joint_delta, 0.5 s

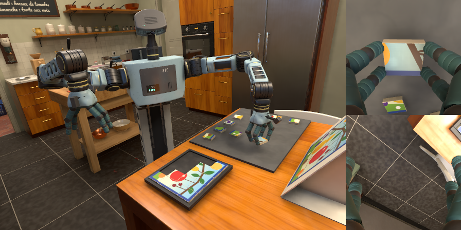R joints 125 68 -109 98 -75 103 144, 452 -361 261, -1 0 -100, 43 91 0, 112, tips 19 -66 131, 19 66 131, -19 66 131, -19 -66 131. L joints 101 53 -115 87 -83 75 -52, 525 310 71, 0 1 -100, 11 -99 -1, 45, tips 19 31 131, 19 -30 131, -19 -30 131, -19 31 131. Torso joints 637. Base. Camera 1146 -302 526, -88 31 -36, 36 93 -9

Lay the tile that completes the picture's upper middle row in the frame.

R501500500500500501500500i500500500m500500500r500500500 L477317541535500499315485t500492499i500513497m500513497r500487497 B500500500
